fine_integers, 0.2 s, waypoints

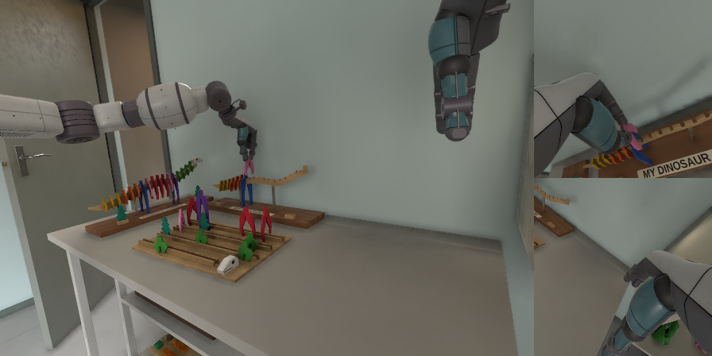R 518 -620 326, 0 0 -100, 100 0 0, 119, tips 21 -14 152, 30 130 154, 6 130 155. L 978 17 228, 2 1 -100, -100 -1 -2, 2, tips 21 -43 153, 24 -74 155, 9 -56 78. Base. Camera 90 -601 338, 84 51 -18, 51 -86 -6
51801,-62010,32625,22213,22207,-1,11900,2126,-1355,15192,2995,12956,15361,573,13024,15452,97812,1716,22807,-22129,22005,-203,167,2122,-4292,15284,2391,-7379,15462,882,-5619,7826,0,0,0

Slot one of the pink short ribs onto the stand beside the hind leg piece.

51772,-61986,32643,22223,22204,16,11900,2125,-1353,15192,2996,12954,15362,572,13023,15453,98213,1749,22201,-21965,22055,-399,0,2170,-4989,15092,2503,-6627,15237,881,-5621,7816,-1,5,-1
